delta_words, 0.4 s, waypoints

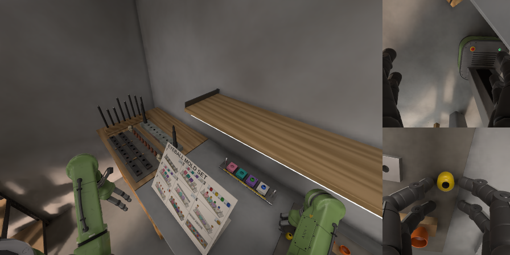R 439 719 205, 0 100 0, -82 0 57, 31, tips 18 -23 147, 18 24 147, -18 23 147, -18 -23 147. L -354 614 277, 0 100 0, 100 0 -7, 126, tips 18 74 147, 18 -74 147, -18 -74 147, -18 74 147. Base. Camera 751, 0 59 81, 100 0 0

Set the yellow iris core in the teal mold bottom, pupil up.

R right 0 tipaway 0 close 12t500506500i500494500m500495500r500505500 L right 0 B500500500
